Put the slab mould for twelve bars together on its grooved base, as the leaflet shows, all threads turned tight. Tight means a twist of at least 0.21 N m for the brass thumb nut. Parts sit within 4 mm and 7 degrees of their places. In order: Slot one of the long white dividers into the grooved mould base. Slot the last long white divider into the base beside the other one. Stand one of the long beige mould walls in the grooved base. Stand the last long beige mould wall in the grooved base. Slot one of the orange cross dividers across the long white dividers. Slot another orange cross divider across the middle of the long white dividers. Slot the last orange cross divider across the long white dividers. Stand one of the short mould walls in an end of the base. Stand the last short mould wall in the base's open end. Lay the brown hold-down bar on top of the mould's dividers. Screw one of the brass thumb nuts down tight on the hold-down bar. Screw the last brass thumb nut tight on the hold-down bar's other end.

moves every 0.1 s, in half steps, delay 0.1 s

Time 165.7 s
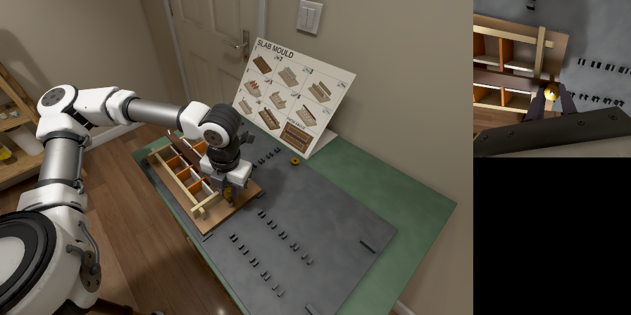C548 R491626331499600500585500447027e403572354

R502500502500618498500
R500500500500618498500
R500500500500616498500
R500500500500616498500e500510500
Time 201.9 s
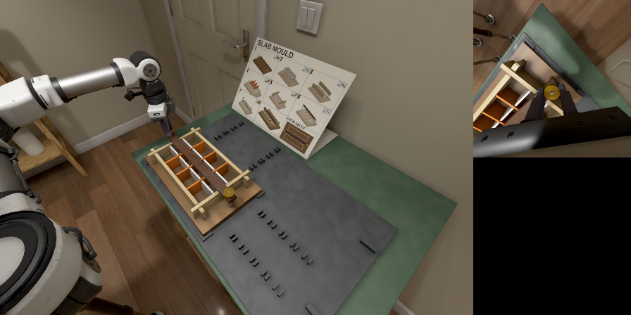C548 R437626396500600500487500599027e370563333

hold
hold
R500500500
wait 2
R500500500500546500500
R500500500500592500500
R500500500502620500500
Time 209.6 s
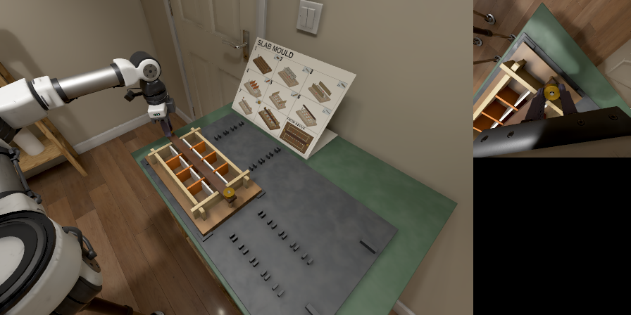C548 R436626396500600500487500599027e370564333

R500500500502616500500
R500500500502618500500
R500500502502618500500
R500498502502618500500
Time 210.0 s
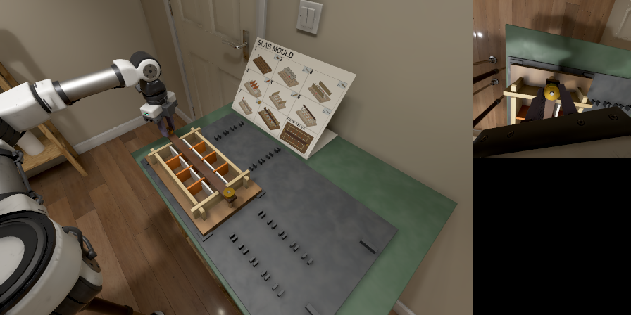C548 R436626395499600500553501585027e370568334

R500498502502618500500
R500498502502618500500
R500498502502618498500
R500498502502620498500
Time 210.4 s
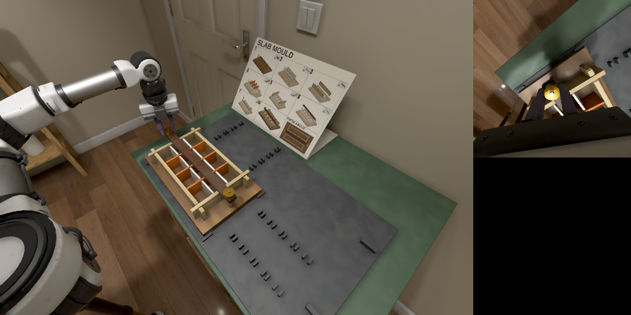C548 R436626395499600499598501520027e369571334

R500498502502620498500
R502498502502618498500
R502498502502618498500
R502498502502618498500
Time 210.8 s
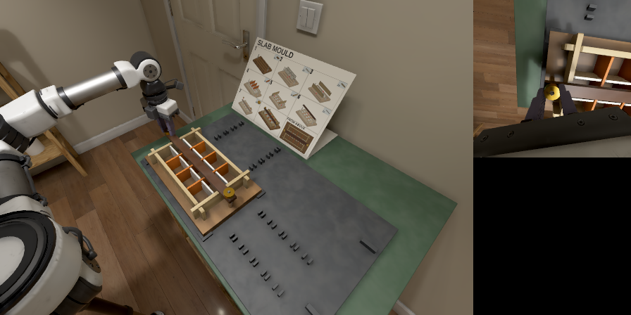C548 R436626395498600500582501442027e369574335

R502498502502620498500
R502498502502620498500
R502498500502618498500
R502498500500616498500e500518502
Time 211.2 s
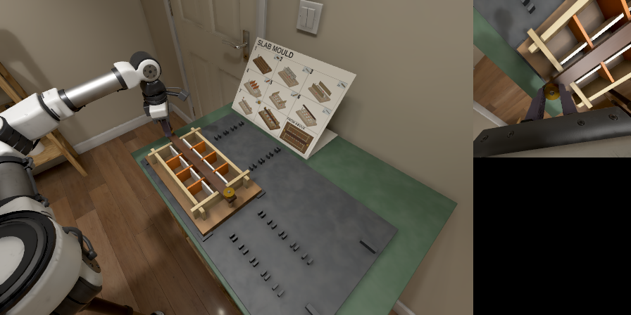C548 R436626396499600500524500403027e369577335

R502498500500604498500
R502498500500590500500
R502498500502576500500
R502498498502570500500
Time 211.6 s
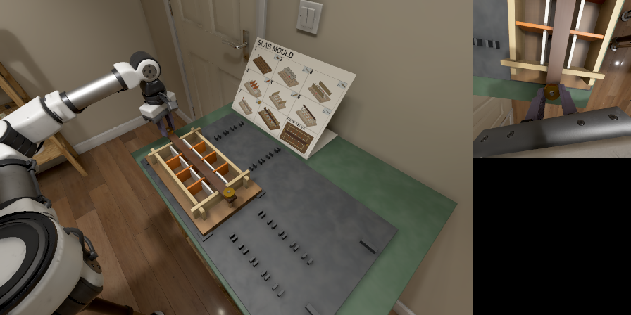C548 R436626396499600500446500416027e369580336

R500498498502562500500
R500498498500554500500
R500498498500538500500
R500498498500524500500
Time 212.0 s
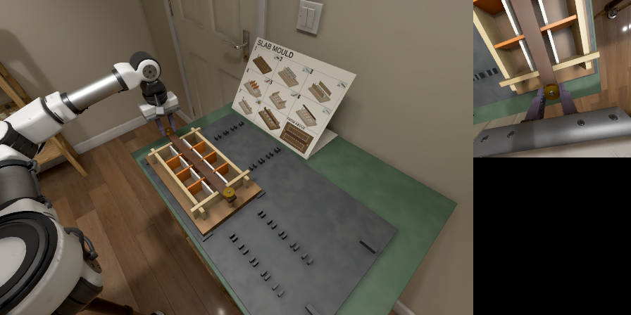C548 R436626396499600501416500445027e369580336

R500498498500514500500
R500498498500512500500
R500498498500512500500
R500498498500512500500
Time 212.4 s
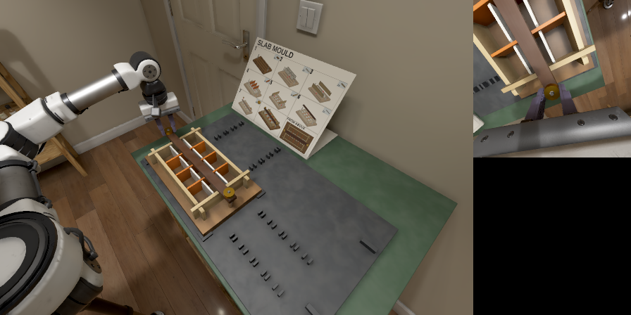C548 R437626396499600501411500455027e369581336

hold
hold
R500498498500504500517
hold
hold
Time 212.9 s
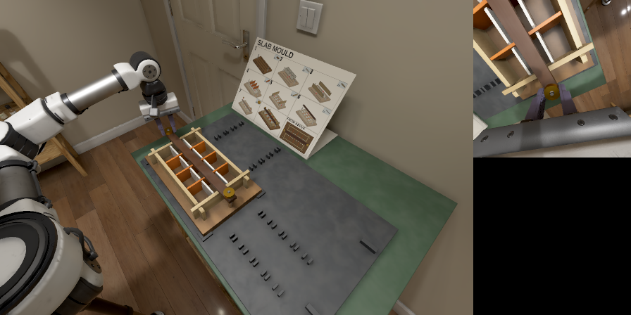C548 R437626396499600501409500459027e369581336

hold
hold
hold
R500498500
R500484500
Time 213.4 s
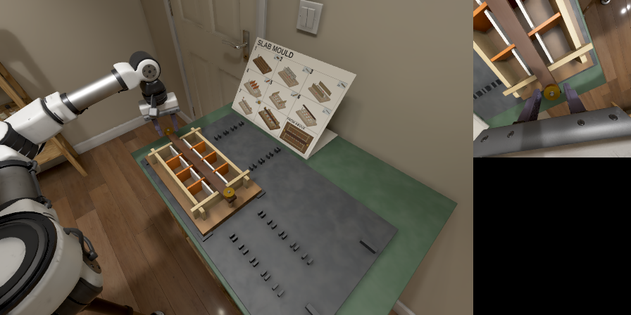C548 R437626396499600501408500460044e369581336

R500464500
R500434500e506442496
R498412498e508424492
R488396490e502410478
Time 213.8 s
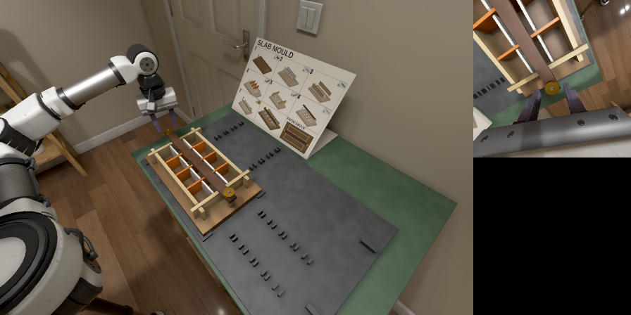C548 R437620396499600500408500460044e370576335

R476398478e495416466
R465406469e485432458
R459424465e479456458
R465448469
